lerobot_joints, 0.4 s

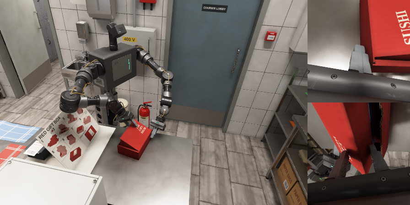R joints 92 60 -111 134 -44 -28 43, 460 -253 998, 43 34 -84, -83 -21 -52, 45. L joints 72 -2 -107 59 -16 13 -109, 583 -188 918, 9 -81 -57, -99 -11 0, 0. Torso joints 818. Base. Camera 1173 -1038 1930, -47 68 -57, 81 59 4
{"right_j1.pos": 92.4, "right_j2.pos": 60.1, "right_j3.pos": -110.9, "right_j4.pos": 133.9, "right_j5.pos": -44.2, "right_j6.pos": -28.4, "right_j7.pos": 43.1, "right_grip.pos": 41, "left_j1.pos": 72.2, "left_j2.pos": -1.8, "left_j3.pos": -107.0, "left_j4.pos": 59.4, "left_j5.pos": -15.6, "left_j6.pos": 13.0, "left_j7.pos": -108.5, "left_grip.pos": 0, "t1.pos": 817.9, "forward.pos": 0.0, "left.pos": 0.0, "turn_left.pos": 0.0}

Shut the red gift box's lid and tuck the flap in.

{"right_j1.pos": 89.9, "right_j2.pos": 61.6, "right_j3.pos": -110.9, "right_j4.pos": 134.7, "right_j5.pos": -41.2, "right_j6.pos": -31.2, "right_j7.pos": 39.6, "right_grip.pos": 40, "left_j1.pos": 72.2, "left_j2.pos": -1.9, "left_j3.pos": -107.0, "left_j4.pos": 59.4, "left_j5.pos": -15.6, "left_j6.pos": 12.9, "left_j7.pos": -108.5, "left_grip.pos": 0, "t1.pos": 817.8, "forward.pos": 0.0, "left.pos": 0.0, "turn_left.pos": 0.0}
